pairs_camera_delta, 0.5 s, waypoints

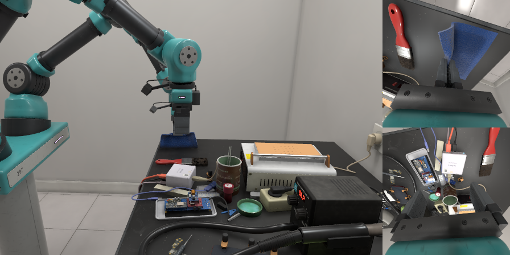R -25 -11 812, -1 95 32, -1 -32 95, 94. L -53 21 1164, -1 100 5, -1 -5 100, 4. Camera 460, 1 -95 -32

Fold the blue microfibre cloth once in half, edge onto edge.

R: position x=+0 y=+0 z=+0 | L: position x=+0 y=+8 z=+53 rotation rx=-10.8 ry=+0.0 rz=+0.1 grip=-4
